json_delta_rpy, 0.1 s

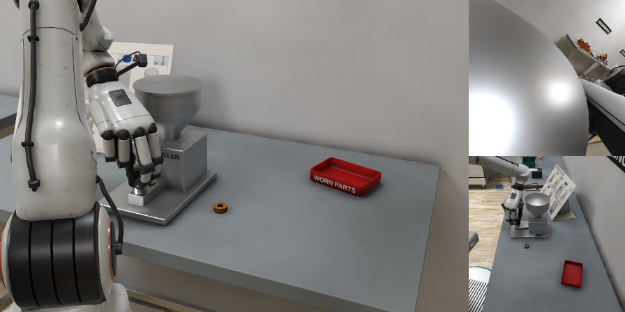R 423 290 84, 1 -1 -100, -23 -97 0, 35, tips 20 38 176, 34 95 178, 9 94 177, -14 58 82, -30 58 75. Base. Camera -225 -498 566, 71 58 -40, 64 -77 1

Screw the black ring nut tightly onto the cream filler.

{"arm": {"rotation": {"roll": -0.1, "pitch": 0.0, "yaw": -1.9}, "grip": 0.16, "thumb": {"thumb_x": -1.5, "thumb_y": -5.6, "thumb_z": 1.0}, "index": {"index_x": 0.5, "index_y": 2.4, "index_z": 0.5}, "middle": {"middle_x": 0.0, "middle_y": 2.4, "middle_z": 0.5}, "ring": {"ring_x": 0.4, "ring_y": -0.3, "ring_z": 1.9}, "little": {"little_x": -0.6, "little_y": 0.0, "little_z": 1.5}}}
